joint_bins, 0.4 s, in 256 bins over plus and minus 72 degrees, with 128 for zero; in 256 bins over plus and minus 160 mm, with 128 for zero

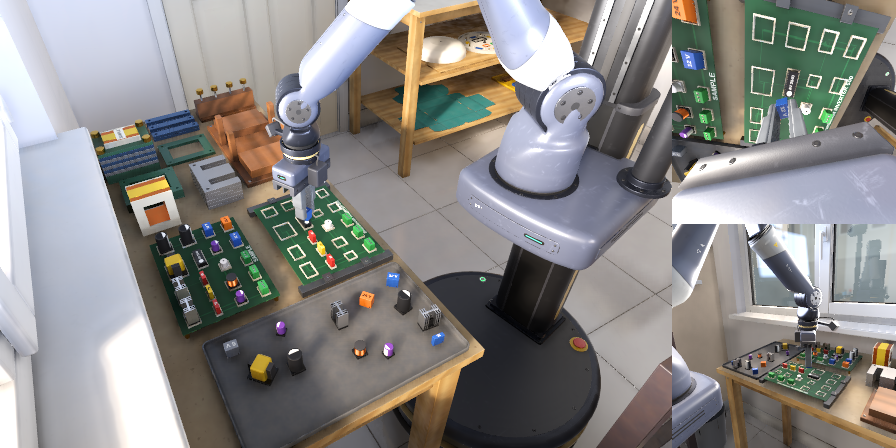R joints 34 44 93 1 42 39, 424 -248 70, 1 0 -100, -96 -27 -1, 15. Torso joints 487. Base. Camera 832 337 655, -48 -58 -66, -76 65 -2

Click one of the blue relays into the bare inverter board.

147 132 126 128 125 149 0 128 128 128 128
